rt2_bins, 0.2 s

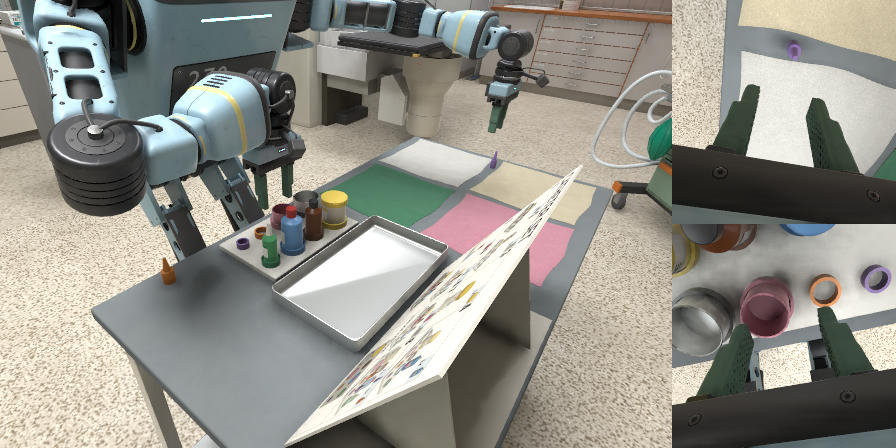R 315 -74 86, 0 0 -100, -1 -100 0, 54. L 524 574 118, 0 0 -100, -1 -100 0, 40. Base. Camera 837 -552 472, -51 67 -54, 78 62 3

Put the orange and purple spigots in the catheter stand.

0 124 97 131 126 128 128 136 133 126 119 128 128 128 162 128 128 128
